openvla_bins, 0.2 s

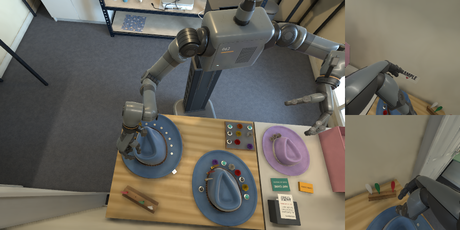R -167 173 814, 34 62 71, -84 54 -8, 6, tips 17 30 124, 25 62 125, 6 44 75, -13 41 67. L 441 8 635, -80 51 31, -43 -86 29, 96, tips 17 13 122, 29 -106 123, 6 -107 125, -18 -107 121. Base. Camera 1963, 4 -39 -92

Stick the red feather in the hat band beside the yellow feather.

111 151 133 128 128 128 16 128 128 128 128 128 128 128 128 128 128 128 128 128 128 128 128 128 128 255 128 128 128 128 128 128 128 128 128 128 128 128 128 128 128
